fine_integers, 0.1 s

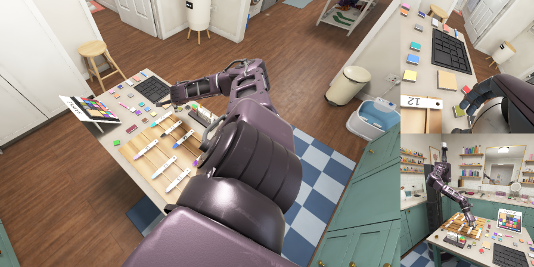R 427 -521 87, 5 1 -100, 60 -80 2, 26, tips 13 20 104, 20 59 105, 5 59 105, -8 34 55, -18 33 50. Base. Head -64 56. Camera 82 -67 705, 24 -50 -83, -90 -44 0
42736,-52105,8724,29697,9975,850,2615,1254,1998,10431,1976,5865,10493,515,5880,10529,-799,3352,5514,-1799,3267,4974,0,0,0,-11206,9760

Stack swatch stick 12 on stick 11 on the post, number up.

44567,-50992,7253,28823,12423,851,2608,1249,2009,10431,1979,5871,10492,513,5950,10544,-802,3343,5514,-1738,3263,4897,3,16,-2,-11189,9757
